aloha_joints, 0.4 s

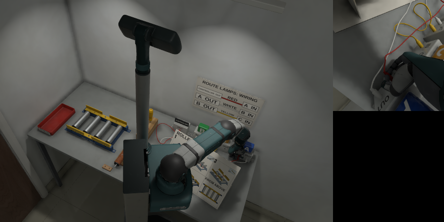R joints -36 87 52 39 -117, 576 327 31, 55 -27 -79, -69 38 -61, 0, tips 19 35 107, 19 55 108, 7 45 62. Torso joints 824. Base. Camera -94 -544 1473, 12 67 -73, 99 -10 7
[-0.625, 1.515, 0.910, 0.689, -2.033, 0.00, 0.019, 0.035, 0.107, 0.019, 0.055, 0.108, 0.007, 0.045, 0.062, 0.824, 0.000, 0.000, 0.000]

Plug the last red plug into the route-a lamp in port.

[-0.629, 1.526, 0.881, 0.698, -2.039, 0.00, 0.018, 0.051, 0.098, 0.023, 0.038, 0.095, 0.007, 0.045, 0.062, 0.824, 0.000, 0.000, 0.001]
